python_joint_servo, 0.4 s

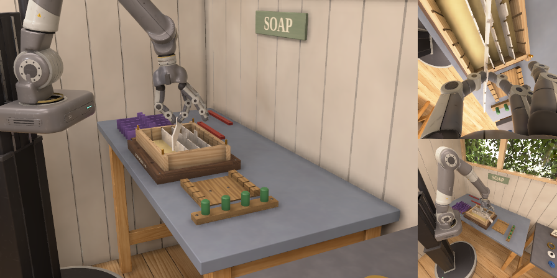R joints -10 10 8 130 -15 39 1, 465 122 190, 12 2 -99, 97 19 12, 0, tips 0 -13 175, 30 94 176, 0 9 178, -30 95 176. Torso joints 799. Base. Camera 886 -1234 575, -21 93 -31, 98 22 -2
arm.servo_j([-0.171, 0.172, 0.145, 2.267, -0.260, 0.677, 0.013])
arm.gripper.move(0.000)
arm.move_thumb(0.000, -0.013, 0.175)
arm.move_index(0.030, 0.094, 0.176)
arm.move_middle(0.000, 0.009, 0.178)
arm.move_ring(-0.030, 0.095, 0.176)
torso.move(0.799)
base.move(0.000, 0.000, 0.000)

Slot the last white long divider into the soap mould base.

arm.servo_j([-0.239, 0.137, 0.272, 2.390, -0.209, 0.578, -0.161])
arm.move_thumb(0.000, 0.000, 0.169)
arm.move_middle(0.000, -0.011, 0.168)
arm.move_ring(-0.030, 0.094, 0.177)
